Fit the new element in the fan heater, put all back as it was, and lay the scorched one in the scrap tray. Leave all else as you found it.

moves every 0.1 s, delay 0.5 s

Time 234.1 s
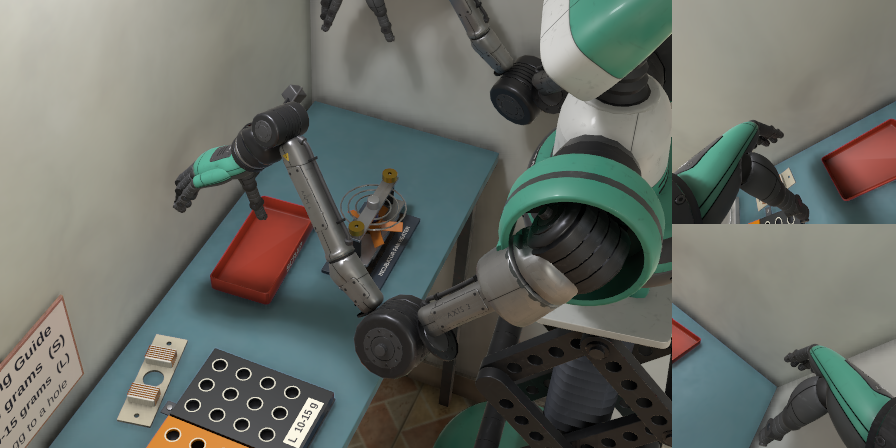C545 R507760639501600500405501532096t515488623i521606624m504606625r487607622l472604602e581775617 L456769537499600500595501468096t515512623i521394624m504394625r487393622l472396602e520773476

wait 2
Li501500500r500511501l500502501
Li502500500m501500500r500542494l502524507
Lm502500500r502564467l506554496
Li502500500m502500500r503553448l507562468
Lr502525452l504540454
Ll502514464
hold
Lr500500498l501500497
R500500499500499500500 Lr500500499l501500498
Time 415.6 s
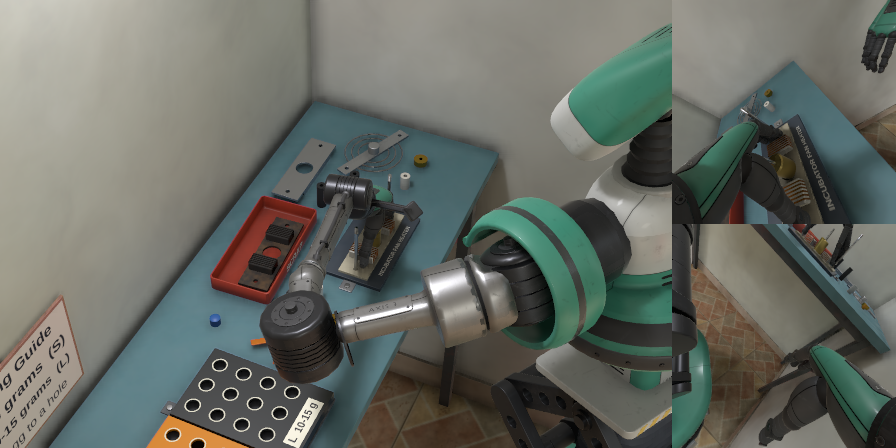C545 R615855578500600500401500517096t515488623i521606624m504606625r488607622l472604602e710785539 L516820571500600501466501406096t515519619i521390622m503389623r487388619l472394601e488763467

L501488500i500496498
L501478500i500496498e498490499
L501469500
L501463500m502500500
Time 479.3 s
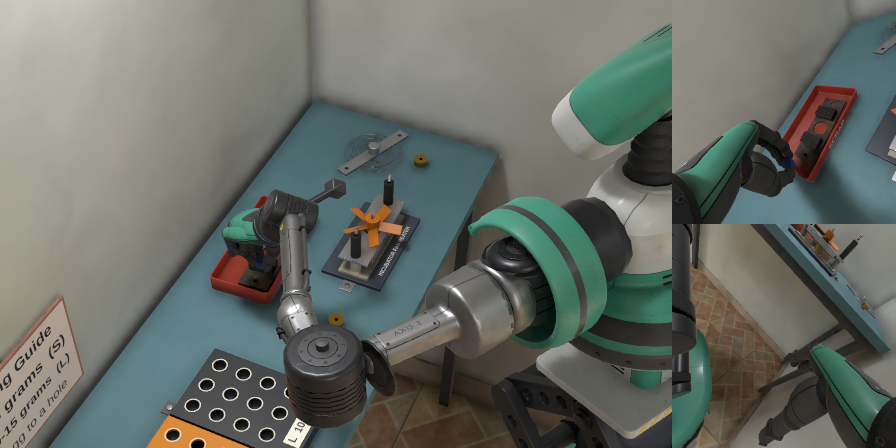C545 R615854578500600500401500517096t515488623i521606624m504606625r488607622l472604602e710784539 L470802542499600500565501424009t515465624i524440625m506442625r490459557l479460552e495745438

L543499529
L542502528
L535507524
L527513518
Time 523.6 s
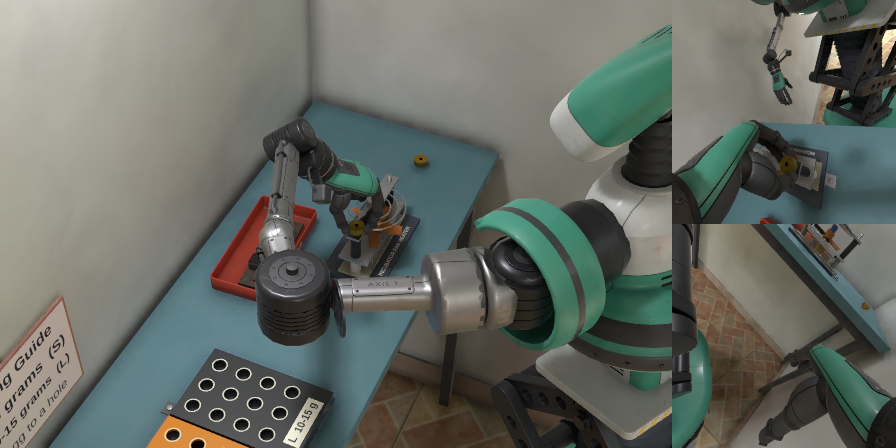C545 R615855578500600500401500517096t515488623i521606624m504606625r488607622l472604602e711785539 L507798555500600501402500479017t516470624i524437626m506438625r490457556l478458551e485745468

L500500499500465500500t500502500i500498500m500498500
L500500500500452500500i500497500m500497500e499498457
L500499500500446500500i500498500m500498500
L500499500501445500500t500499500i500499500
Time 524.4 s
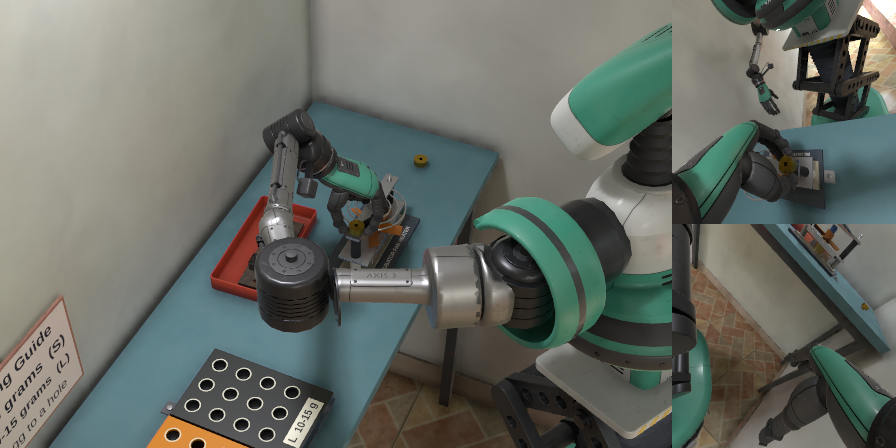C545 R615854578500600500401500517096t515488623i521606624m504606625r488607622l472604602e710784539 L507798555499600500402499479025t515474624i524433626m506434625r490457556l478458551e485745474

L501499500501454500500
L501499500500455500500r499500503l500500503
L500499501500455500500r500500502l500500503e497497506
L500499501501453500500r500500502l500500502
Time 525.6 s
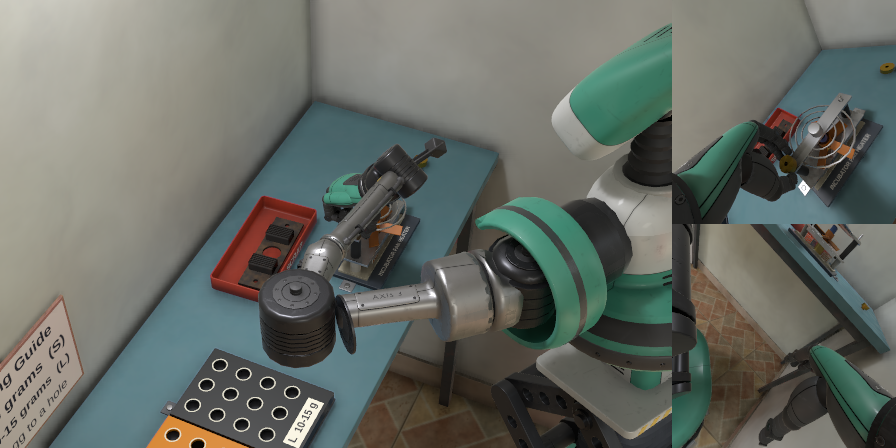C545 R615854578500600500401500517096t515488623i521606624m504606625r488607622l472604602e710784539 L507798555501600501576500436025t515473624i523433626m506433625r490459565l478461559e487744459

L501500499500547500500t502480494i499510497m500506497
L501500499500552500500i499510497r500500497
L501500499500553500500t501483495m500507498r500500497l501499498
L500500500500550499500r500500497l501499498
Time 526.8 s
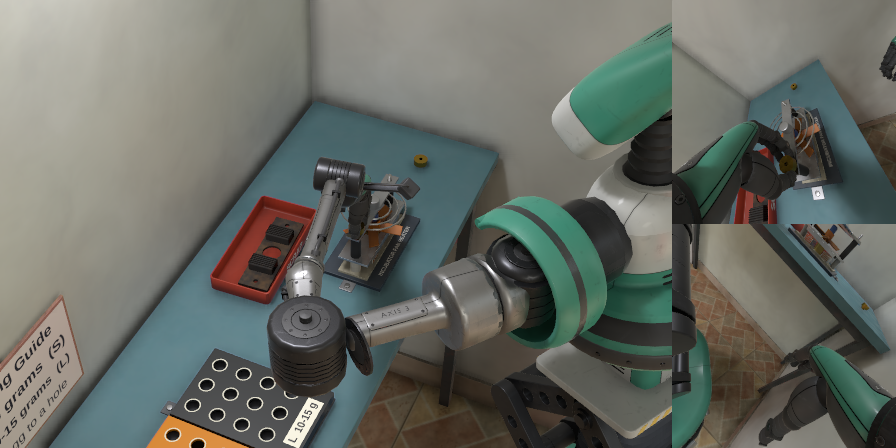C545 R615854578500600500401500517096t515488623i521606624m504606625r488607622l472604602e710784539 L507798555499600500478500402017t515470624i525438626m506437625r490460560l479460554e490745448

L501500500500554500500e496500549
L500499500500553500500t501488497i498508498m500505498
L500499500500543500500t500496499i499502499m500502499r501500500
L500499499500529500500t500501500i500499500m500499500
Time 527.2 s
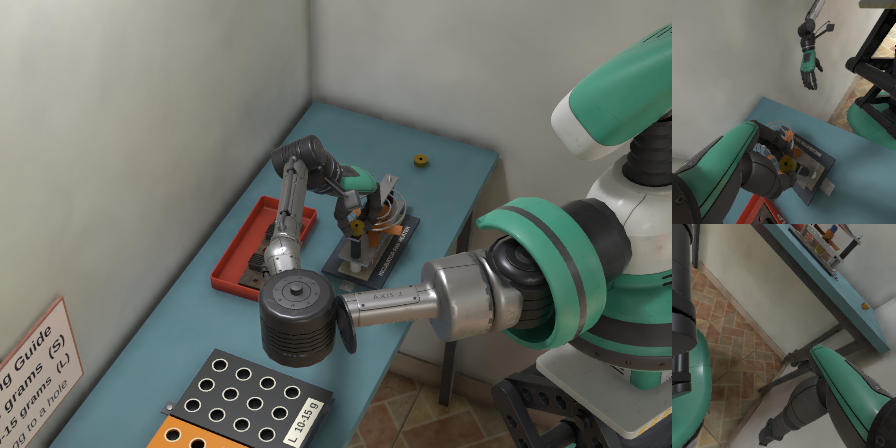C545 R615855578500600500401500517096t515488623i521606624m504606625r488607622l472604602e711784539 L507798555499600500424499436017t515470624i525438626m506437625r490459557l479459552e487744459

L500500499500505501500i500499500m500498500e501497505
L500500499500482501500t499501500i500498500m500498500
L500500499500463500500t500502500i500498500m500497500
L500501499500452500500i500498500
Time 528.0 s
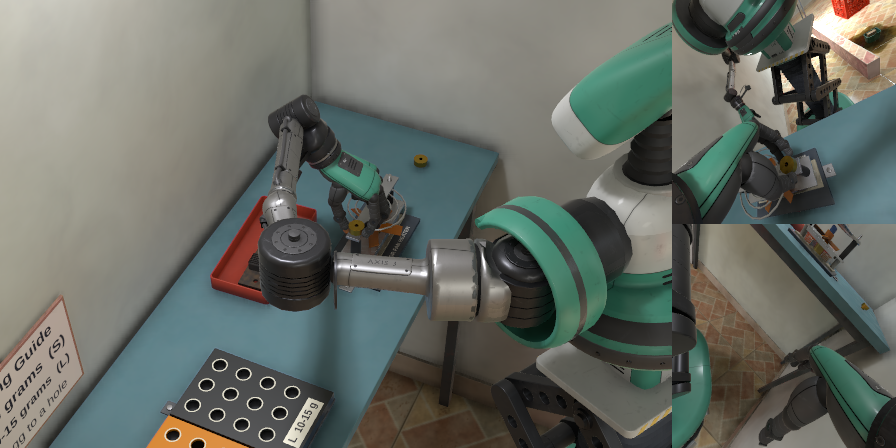C545 R615854578500600500401500517096t515488623i521606624m504606625r488607622l472604602e710784539 L507798555500600501401500515022t515473624i525435626m506435625r491458557l478459552e485744482

L501499500501450500500r499501507l500501504
L501499500501453500500m500499500l500501502
L501499500501455500500l500500502
L501500500500455500500r500500502
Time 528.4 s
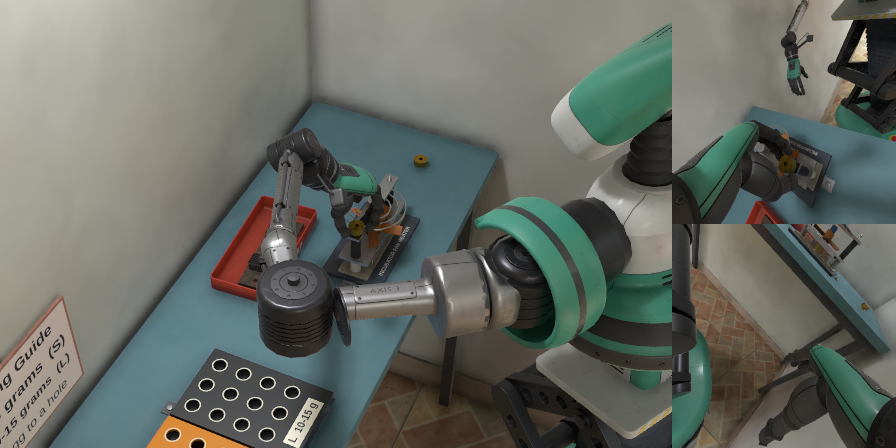C545 R615854578500600500401500517096t515488623i521606624m504606625r488607622l472604602e710784539 L507798555499600499420499440025t516474624i525433626m506433625r491459557l478459552e486744463

L500500500500454500500r500500502
L500499501501452500500l501500502e493496517
L500499501500451501500
L500499501500449501500
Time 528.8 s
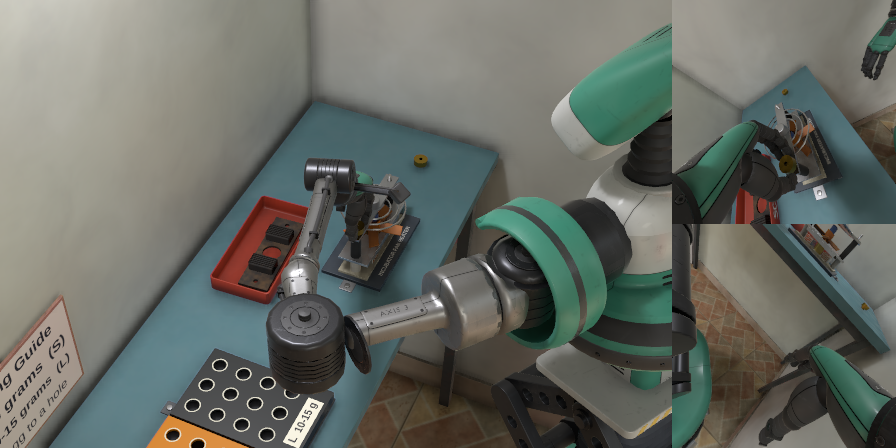C545 R615854578500600500401500517096t515488623i521606624m504606625r488607622l472604602e711784539 L507798555499600500481500402026t515474624i524432626m506433625r490460564l478460556e490745449

L500500500500448500500t500497500i500505499m500503500l500501501
L500499500499457500500t500495500i500507499m500505500e494496549
L500499500499469501500t500495500
L500499500499483501500t500499500i499500500m500502500
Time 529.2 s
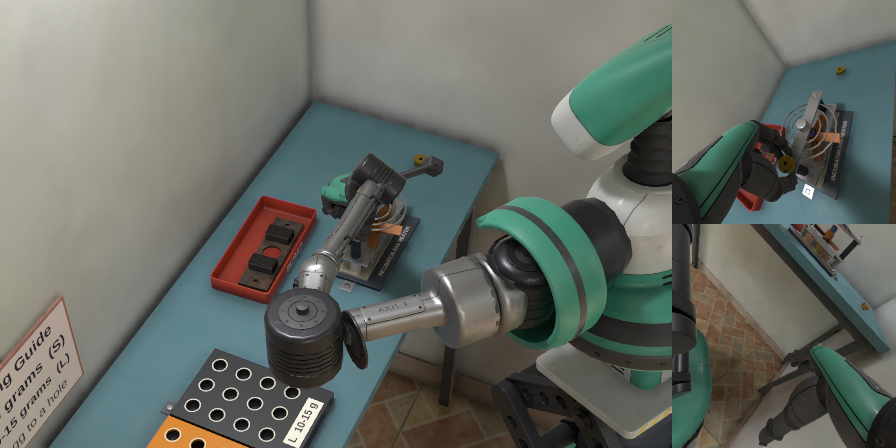C545 R615854578500600500401500517096t515488623i521606624m504606625r488607622l472604602e710784539 L507798555500600501549500413026t515474624i524432626m506432625r490460566l478460558e489744451

L500500499t501493498i499501499m500502498r500500499
Lt502487496i499505498m500505497r500500497l501499498
Lt503482494i499508497m500508496
L500500499499502500500i499508498r500500497l501499497
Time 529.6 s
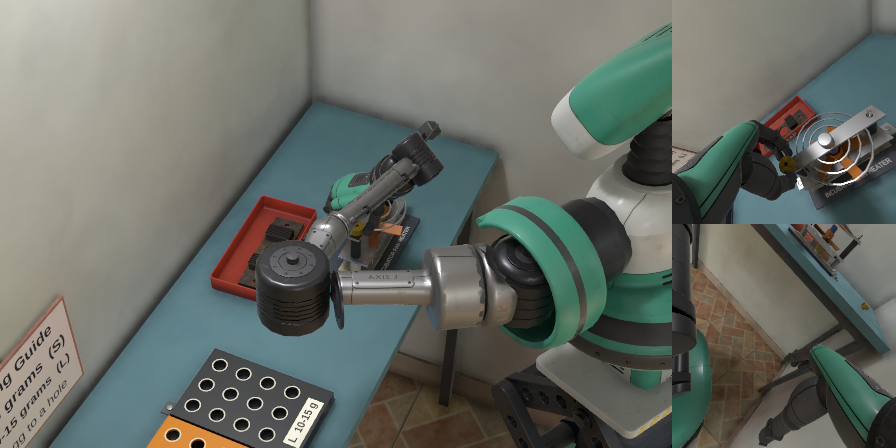C545 R615855578500600500401500517096t515488623i521606624m504606625r488607622l472604602e710784539 L507798555501600501590500457022t515472625i524436625m506434625r490460566l479461559e485743470

L500500500500511500500t502484495i499508498r500500497
L499500500500523500500t501487496i499507498m499506498r500500497l500500498
L500500499500537500500t500490497i499505499m500505499r500500497l500500498
L500500500500548500500t500489497i499506499r500500497l500500498
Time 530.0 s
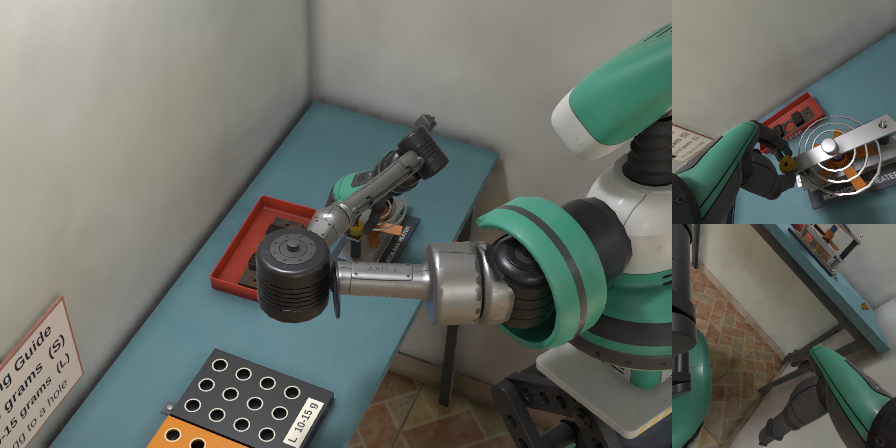C545 R615855578500600500401500517096t515488623i521606624m504606625r488607622l472604602e710784539 L507798555500600501596501471020t515471624i524436625m506435625r490460565l479461559e485743476

L500500500500552500500t500487496i498507498m500506498l500499498
L500500499500552500500t501484495i498508497m500507497r500499497l500499498
L500500499501549499500l500499498
L500500500501546499500t500484495l500499498
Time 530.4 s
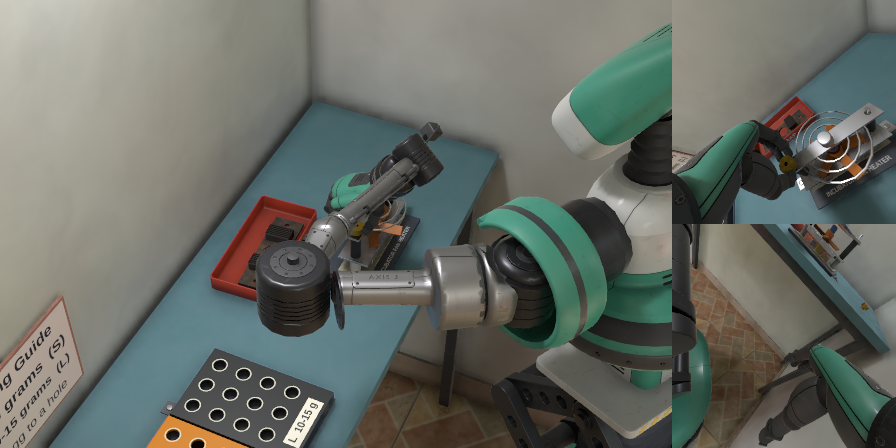C545 R615854578500600500401500517096t515488623i521606624m504606625r488607622l472604602e710784539 L507798555500600500589500455018t516470624i524437625m506436624r490460562l479460556e485743470

L500500500501544499500i499508498r500499499
L500500500500544499500
L500500500500546500500e493495517
L500500500500549500500r500499499
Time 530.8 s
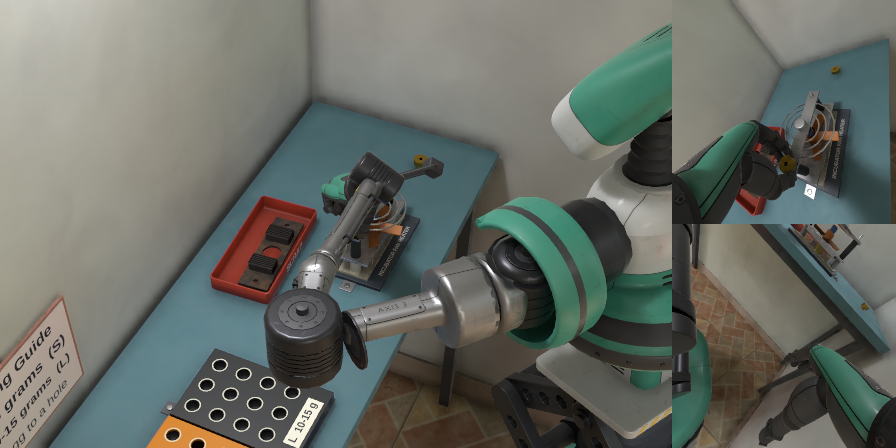C545 R615854578500600500401500517096t515488623i521606624m504606625r488607622l472604602e710784539 L507798555499600499536500407018t516470624i524437625m506436625r490460559l478459553e489745451

L500499500500552500500
L500500500500554499500
L501500500500555499500
L501500500500555500500
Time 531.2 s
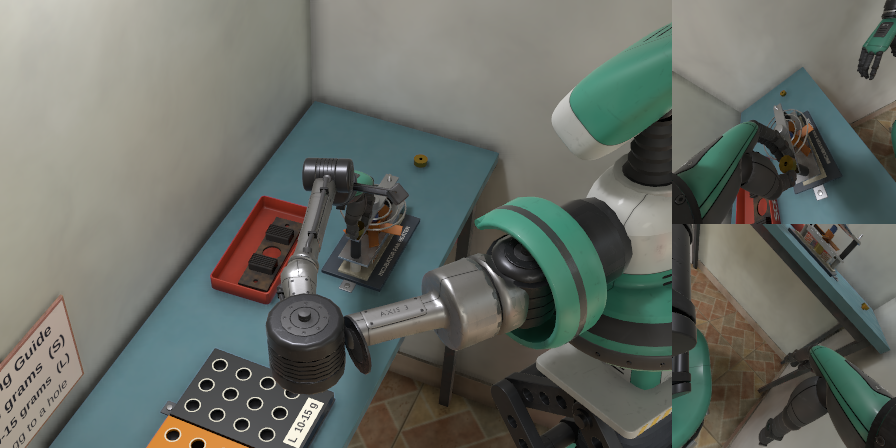C545 R615854578500600500401500517096t515488623i521606624m504606625r488607622l472604602e710784539 L507798555499600500462500408018t516470624i524437625m506436624r490459557l478458551e490745449

L501500500500552500500t500488497i499506498m500506498r500499500e500499548
L501499500500543500500t500496499i500502499m500502499
L501499500500529501500t500501500i500499500m500499500r500501500
L501500500500505501500i500498500m500498500r500501500
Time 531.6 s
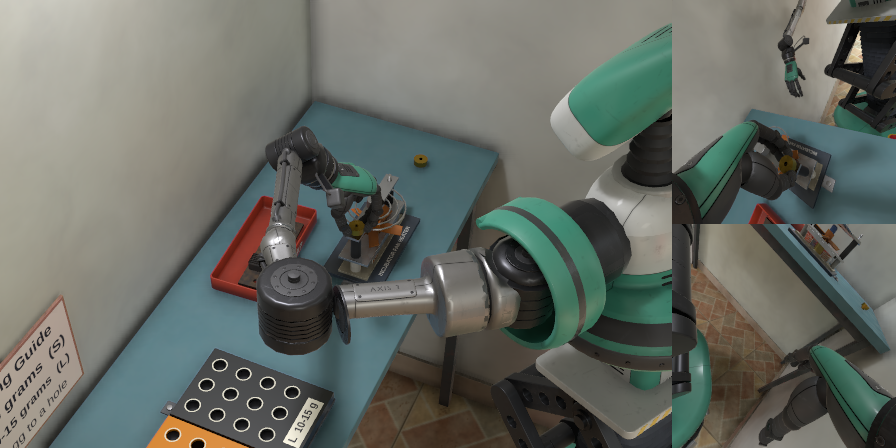C545 R615854578500600500401500517096t515488623i521606624m504606625r488607622l472604602e711784539 L507798555500600500408500461018t516470624i524437625m506436625r490458556l478458551e486744464

L500500500500482501500t499501499i500497500m500497500
L500500499500464501500i500498500m500498500
L500500499500452500500m499500500e499498457
L500500499500446500500m500501500
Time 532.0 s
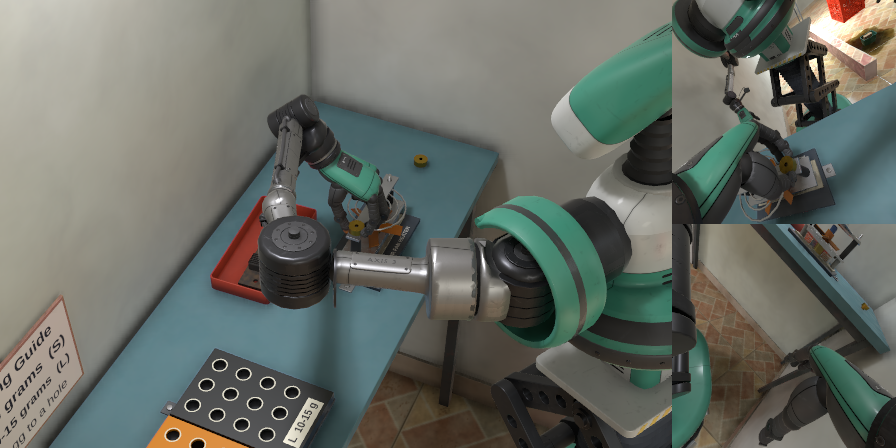C545 R615855578500600500401500517096t515488623i521606624m504606625r488607622l472604602e710784539 L507798555501600501404501529019t516471624i524437625m506436624r490457556l478458551e485744483

L500499500500445500500t501498500
L500499500501446500500
L500499500501446500500t501500500i500499500r500500501l500501501
L500499500501449500500
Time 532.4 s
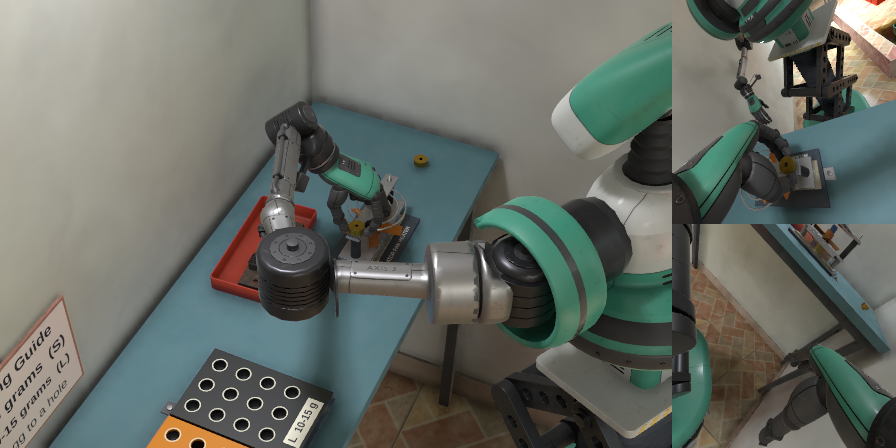C545 R615855578500600500401500517096t515488623i521606624m504606625r488607622l472604602e710784539 L507798555499600500400499497024t515473624i524434625m506433624r490458556l478458551e485745478

L501499500501453501500
L501500500501455501500
L500500500501456500500
L500499500500456500500
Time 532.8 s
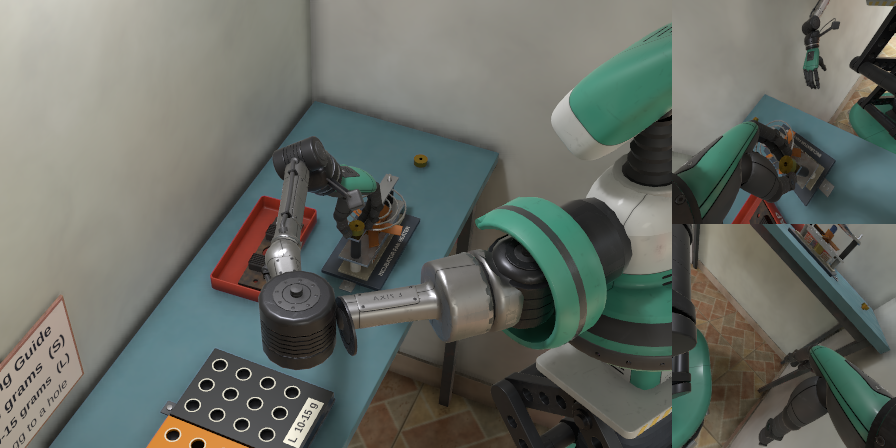C545 R615854578500600500401500517096t515488623i521606624m504606625r488607622l472604602e711784539 L507798555500600499433499426023t515472624i524434625m506434624r490458556l478458551e487744458

L500499501500454500500e493495519
L500499501500452500500
L500499501500449501500
L500500500500448501500t499501501i500501501m500501501r500501509l501502507
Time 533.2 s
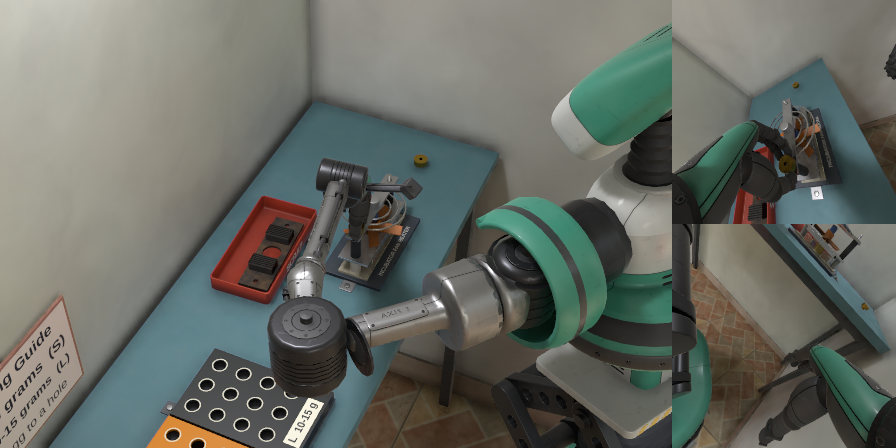C545 R615854578500600500401500517096t515488623i521606624m504606625r488607622l472604602e711784539 L507798555499600500498500400024t516473623i524433625m506434625r490458557l478459552e490745448

L500499500500456501500t499495501i500504500m500504501e494496550
L500499500499469500500t499502501l501501506
L501500500499491500500t500502500i500506500m500505500
L501501500499514500500i500505500m500501499
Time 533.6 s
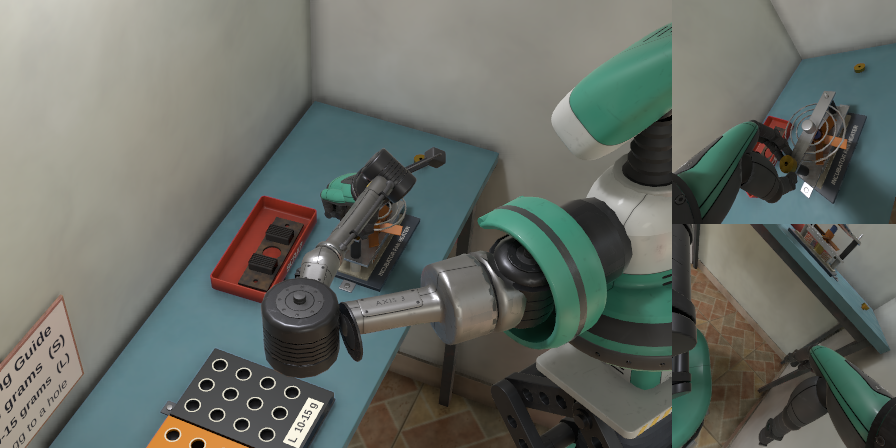C545 R615854578500600500401500517096t515488623i521606624m504606625r488607622l472604602e710784539 L507798555500600500562500422024t516473623i524433625m506434625r490458557l478459552e488743455

L500500499499533500500t501491498i499502499m500504498r500500499
L501500499499545500500t501484497i499504498m500507497r500500497l500500498
L501500499500551500500t502479495i498507497m499508497
L501500499500552500500t501482495i498509497m499508497r500500497l501500497
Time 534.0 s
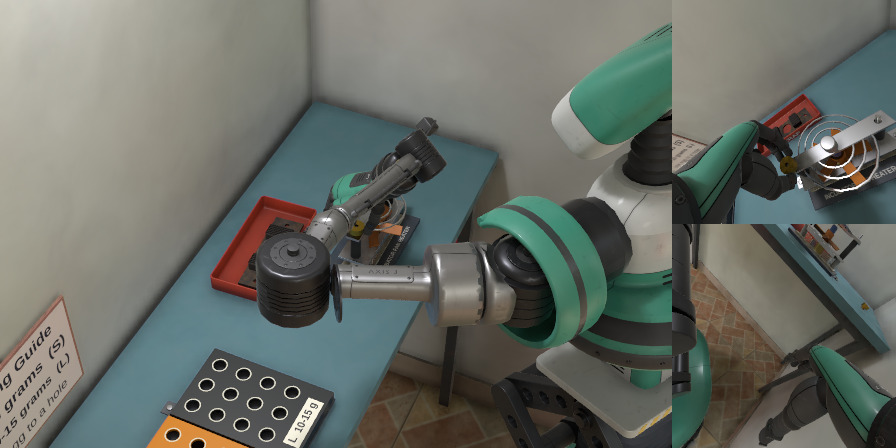C545 R615855578500600500401500517096t515488623i521606624m504606625r488607622l472604602e710784539 L507798555500600501594500466022t514473625i524436625m506436626r490460566l479461559e485742473

L501500500501549500500r500500497l501499497
L500500500501546499500t500485496i499511497
L500500500501545499500i499510497r499500497l500500498
L500500500501544499500r499500497l500500498
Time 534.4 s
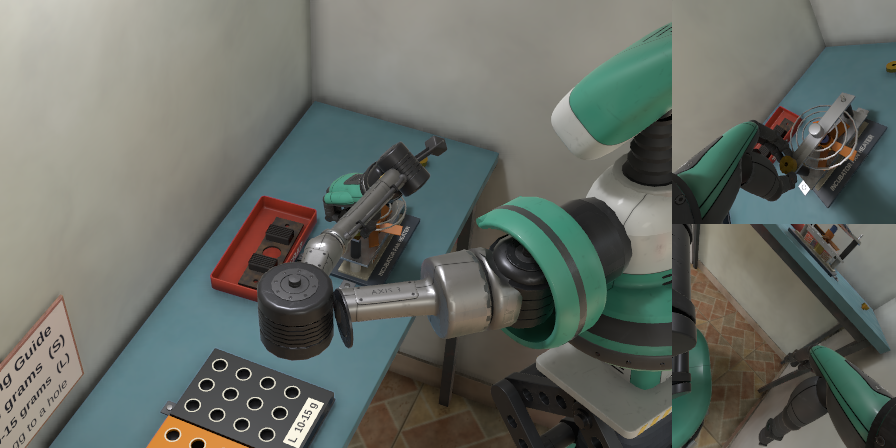C545 R615854578500600500401500517096t515488623i521606624m504606625r488607622l472604602e710784539 L507798555500600499565500424019t515471624i524437625m507437625r491459565l479461558e486743461

L500500500500546500500e494496514
L500500500500549500500t501484495r500499497l500499498
L501500500500550500500
L501500499500551500500
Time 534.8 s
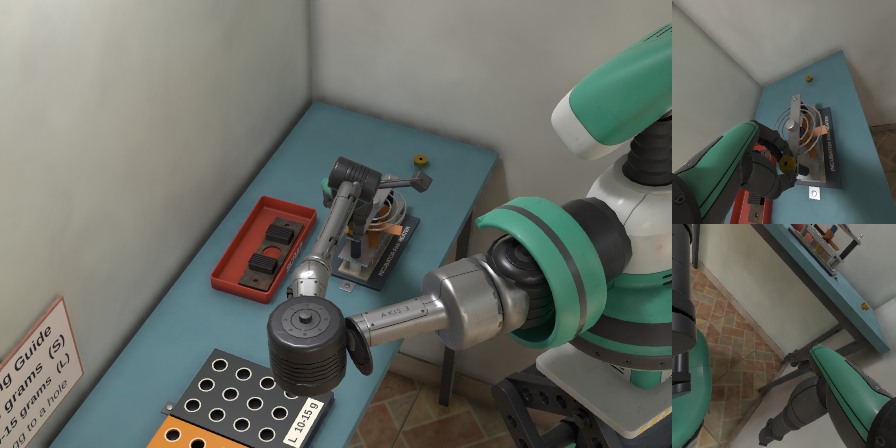C545 R615854578500600500401500517096t515488623i521606624m504606625r488607622l472604602e710784539 L507798555499600500499500400018t515470624i524437625m506438625r491459561l479460555e490745448

L501500499500552500500t500484495r500499498l500499499
L501499500500551499500e495499545
L500499500500547499500t500490497i499506498m500505498r500499499
L500499500500537500500t500498500i500501500m500501500r500500501l500501501
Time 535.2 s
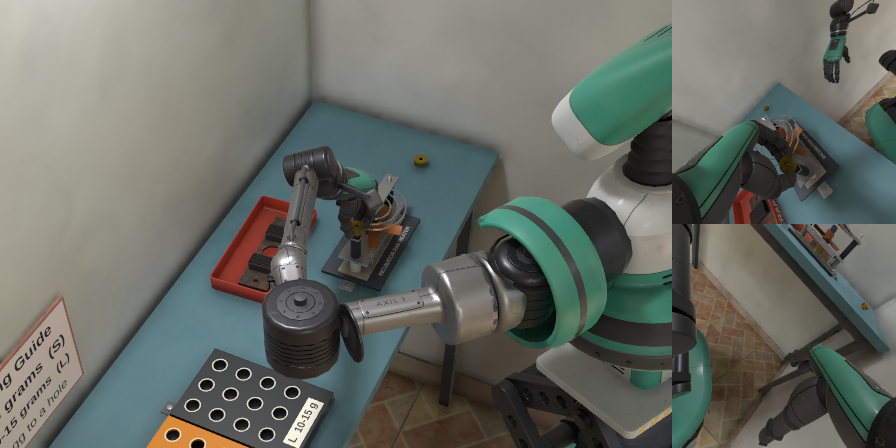C545 R615854578500600500401500517096t515488623i521606624m504606625r488607622l472604602e711784539 L507798555499600500435499424018t515470624i523437625m506438625r490459558l479460553e488744454

L501499500500521501500t500501500i500499500m500499500r500501501
L500499499500497501500t500501500i500498500m500498500
L500500499500475500500t500501500i500497500m500497500e499497479
L500500499500458500500t500501500i500497500m500497500
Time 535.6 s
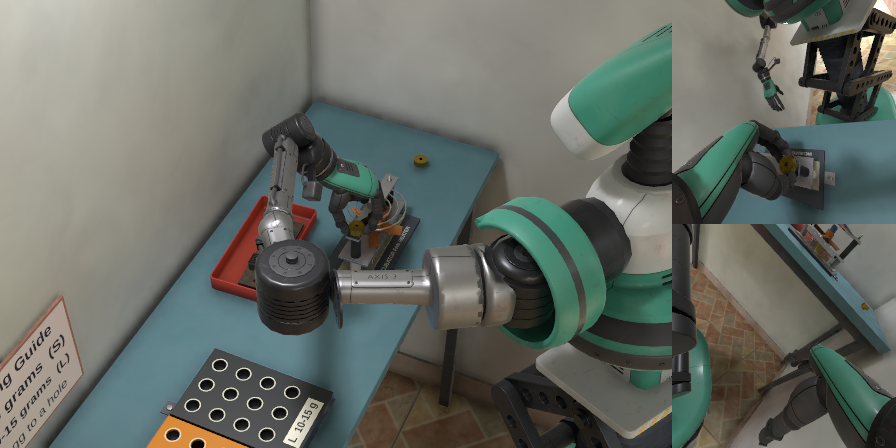C545 R615855578500600500401500517096t515488623i521606624m504606625r488607622l472604602e710784539 L507798555500600501401500490018t514471624i523437625m506438625r490458556l478459551e485744472

L500500499500449500500t501501500
L500499499501445500500
L500499500501446500500m500499500
L500499500501449500500r500500502l501500502e510497463
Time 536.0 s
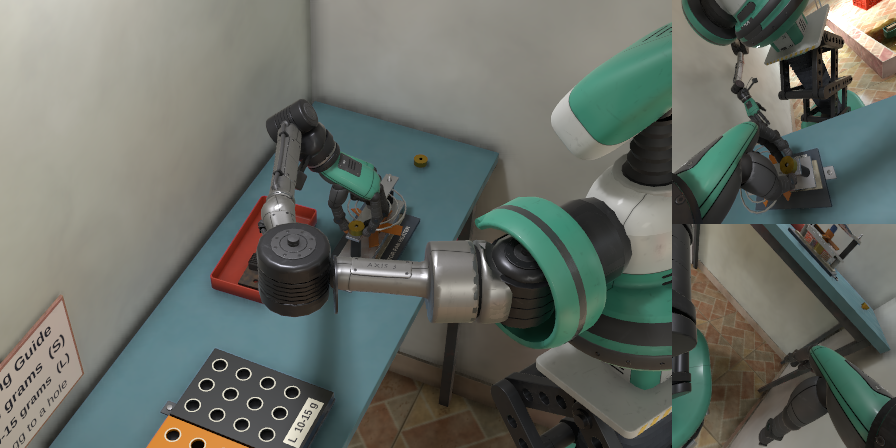C545 R615855578500600500401500517096t515488623i521606624m504606625r488607622l472604602e711784539 L507798555500600500400500506022t514473625i523435625m506436625r490459557l478460552e485744480

L501499500501451500500t500499500r500499504
L501499500501453500500m501499500r500500505l501501505
L501501500500455500500
L500500500500456500500l500501504
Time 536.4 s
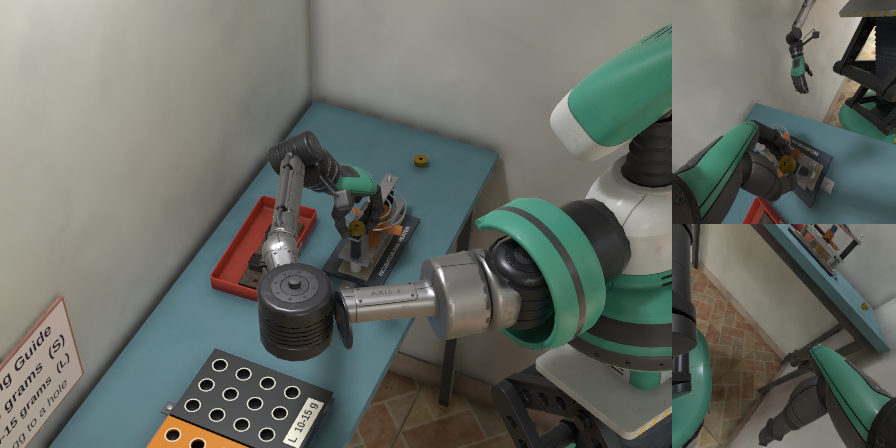C545 R615854578500600500401500517096t515488623i521606624m504606625r488607622l472604602e711784539 L507798555499600500423499436026t515474625i524433625m506434625r490459557l478460552e486744462

L500499500500455500500r500500502
L500499501501453500500r500500502l500500502
L500499501501450500500e490494535
L500499501500449500500t500496500i500504500m500504500r500501502
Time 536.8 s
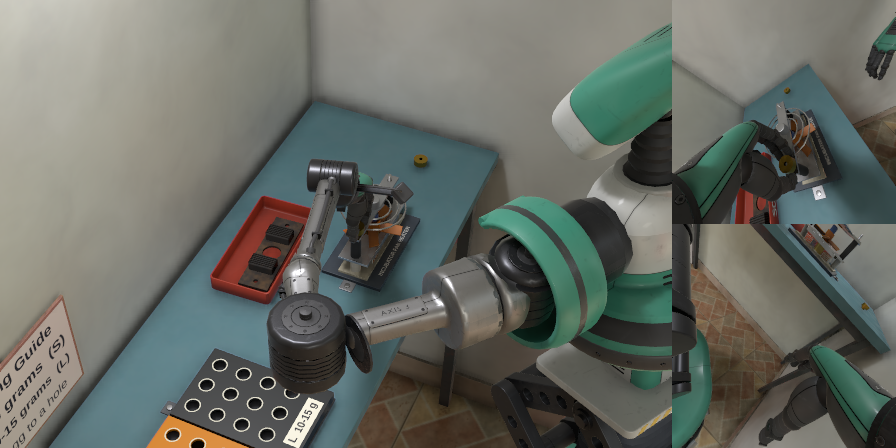C545 R615855578500600500401500517096t515488623i521606624m504606625r488607622l472604602e710784539 L507798555499600500484500401025t515474625i524433625m506433625r490459562l479460556e490744449

L500499501499458501500t500494500i500505500m500505500
L500500500499470501500t500497500i500505500m500505500
L500500499499484501500t500500499i500506500m500501500
L500500499t501493498i500502499m499503498
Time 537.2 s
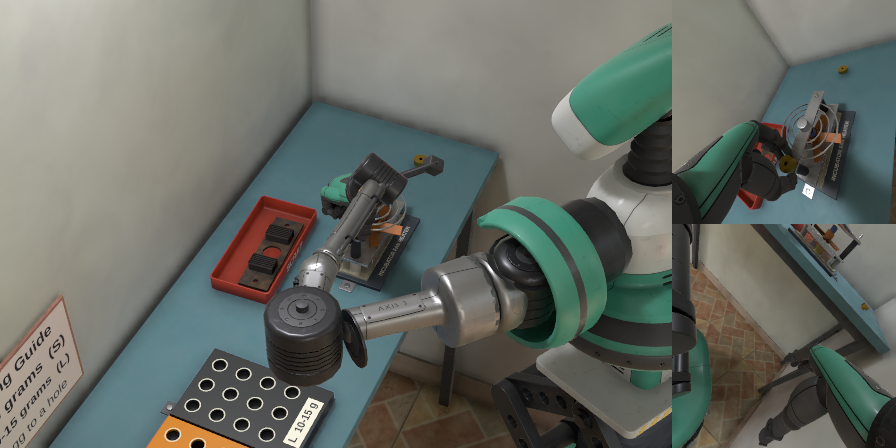C545 R615854578500600500401500517096t515488623i521606624m504606625r488607622l472604602e710784539 L507798555500600501551500414025t515473625i524433625m507433625r490459564l478461559e489744452

Lt502486496i499504498m499506497r500499498l500500498
Lt502480494i498507497m499509496r500500497l501500497
L500500499500502500500t501486497i499505499m500506498
L500500500500512500500r500500497l501499497
